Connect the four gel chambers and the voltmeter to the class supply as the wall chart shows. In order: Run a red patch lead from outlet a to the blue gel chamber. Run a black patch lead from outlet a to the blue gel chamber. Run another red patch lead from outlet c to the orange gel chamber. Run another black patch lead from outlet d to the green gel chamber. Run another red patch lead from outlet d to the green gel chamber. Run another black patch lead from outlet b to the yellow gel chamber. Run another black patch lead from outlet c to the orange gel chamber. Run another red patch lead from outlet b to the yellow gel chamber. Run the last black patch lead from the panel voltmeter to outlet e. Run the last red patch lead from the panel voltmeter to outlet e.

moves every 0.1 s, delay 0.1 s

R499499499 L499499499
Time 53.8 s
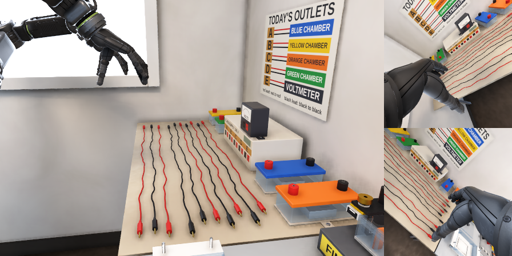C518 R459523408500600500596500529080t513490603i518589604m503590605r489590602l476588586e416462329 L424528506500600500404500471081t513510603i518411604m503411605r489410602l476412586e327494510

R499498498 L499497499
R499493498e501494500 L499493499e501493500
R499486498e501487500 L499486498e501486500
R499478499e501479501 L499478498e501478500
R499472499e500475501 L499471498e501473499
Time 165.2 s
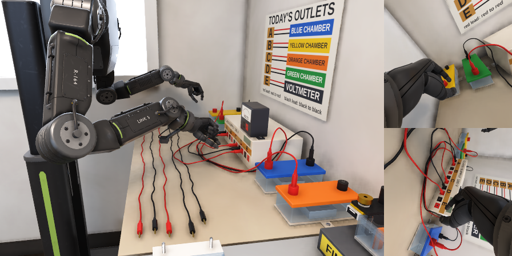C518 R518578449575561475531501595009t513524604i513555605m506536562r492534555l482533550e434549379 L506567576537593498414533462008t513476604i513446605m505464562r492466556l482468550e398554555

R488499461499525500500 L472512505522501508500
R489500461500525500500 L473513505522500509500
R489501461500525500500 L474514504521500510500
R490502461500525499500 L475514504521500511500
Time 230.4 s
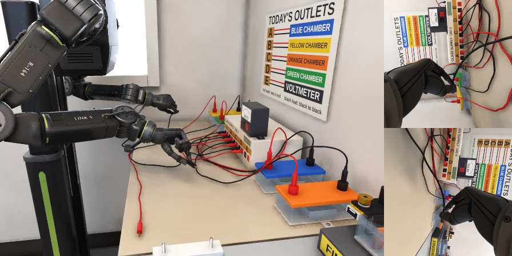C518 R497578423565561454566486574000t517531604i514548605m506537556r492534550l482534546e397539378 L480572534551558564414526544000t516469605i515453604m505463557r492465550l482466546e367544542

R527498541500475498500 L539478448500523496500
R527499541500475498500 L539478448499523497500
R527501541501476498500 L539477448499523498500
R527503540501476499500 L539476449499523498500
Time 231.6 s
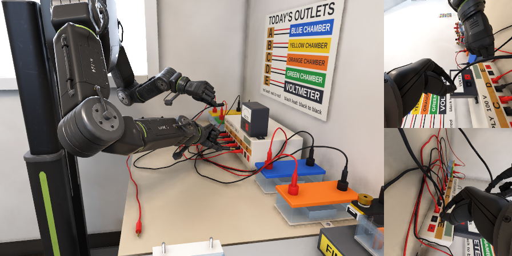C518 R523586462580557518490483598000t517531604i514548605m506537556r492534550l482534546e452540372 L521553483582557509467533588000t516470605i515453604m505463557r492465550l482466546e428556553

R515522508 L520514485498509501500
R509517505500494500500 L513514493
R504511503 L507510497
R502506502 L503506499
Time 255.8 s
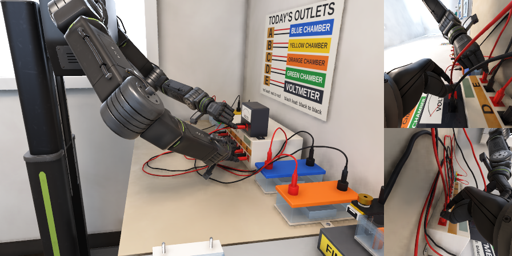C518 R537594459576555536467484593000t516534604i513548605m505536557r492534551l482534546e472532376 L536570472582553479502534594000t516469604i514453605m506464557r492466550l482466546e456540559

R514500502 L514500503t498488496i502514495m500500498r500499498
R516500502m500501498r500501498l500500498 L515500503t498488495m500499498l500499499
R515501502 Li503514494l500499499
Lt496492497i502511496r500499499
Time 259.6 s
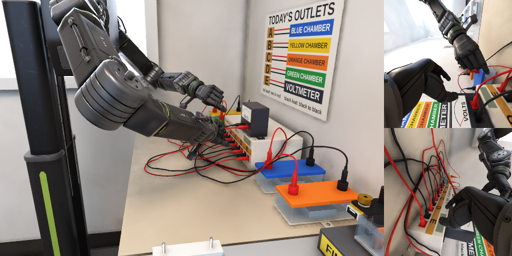C518 R525577456576555534469485594013t513521605i513558605m505536562r492533555l482533550e464522363 L524552469582552477505534594018t512484605i513442605m506463562r491466555l482467550e453538565

R468450503 L470450490500498500500t500498500
R470456505 L471455494500498500500
R473464506500499500500 L474462498500498500500
R481476505 L482475500
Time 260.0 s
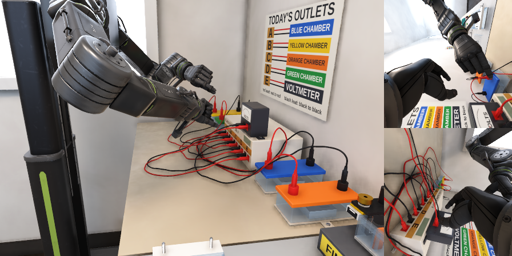C518 R515560456576555535469484594013t513521605i513558605m505536562r492533555l482533550e460513356 L515536465582553478503534594014t513479605i513442605m506463562r491466555l482467550e455538564

hold
L496495501
hold
hold
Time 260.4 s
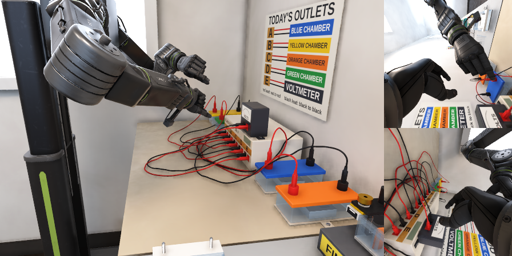C518 R510554457576555535468484593013t513521605i513558605m505536562r492533555l482533550e460510354 L510530465582553479502534594014t513479605i513442605m506463562r491466555l482467550e456537563

hold
hold
hold
hold
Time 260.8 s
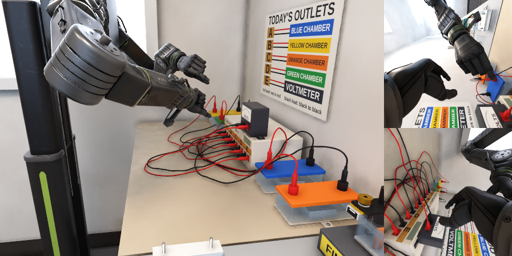C518 R510554457576555535468484593013t513521605i513558605m505536562r492533555l482533550e460510354 L510530465582553479502534594014t513479605i513442605m506463562r491466555l482467550e456537563

hold
hold
hold
hold
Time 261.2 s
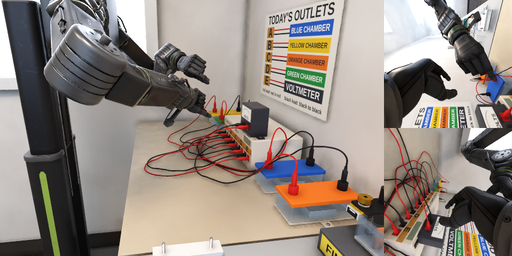C518 R510554457576555535468484593013t513521605i513558605m505536562r492533555l482533550e460510354 L510530465582553479502534594014t513479605i513442605m506463562r491466555l482467550e456537563

done
